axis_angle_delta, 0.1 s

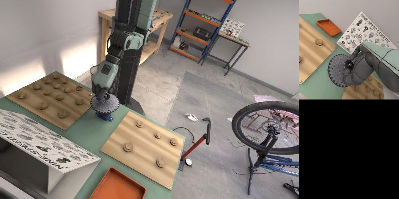R 439 -311 146, -1 -1 -100, 71 -70 0, 24, tips 22 26 129, 22 86 131, 8 53 89, -13 48 80. Base. Camera 900 -448 637, -55 48 -68, 43 87 26

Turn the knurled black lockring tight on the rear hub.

position: 0.0 -0.1 0.1; rotation: 0.03 -0.01 1.00 14.5; gripper: 2.4; thumb: 0.0 0.0 0.0; index: 0.0 0.0 0.0; middle: 0.0 -0.1 0.0; ring: 0.0 0.0 0.0
base: 0.0 0.0 0.0
